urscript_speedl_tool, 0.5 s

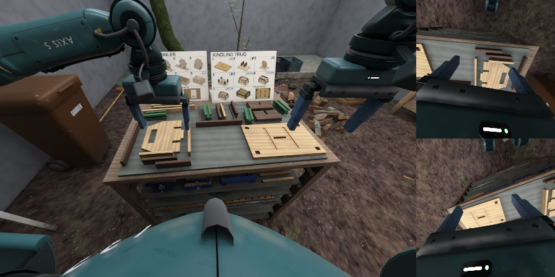R 240 186 229, 0 100 0, -100 0 4, 110. L -116 234 290, 0 100 0, -100 0 4, 110. Base. Head 2 45. Camera 489, 0 71 71, 100 0 0

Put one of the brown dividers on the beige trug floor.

speedl(in_tool([0.000, 0.000, 0.000, 0.00, 0.00, 0.00]), a=5) # right
rq_move(0) # right
speedl(in_tool([0.000, 0.000, 0.000, 0.00, 0.00, 0.00]), a=5) # left
rq_move(0) # left
set_base([0.026, -0.120, 0.167])
set_head([0.00, 0.00])
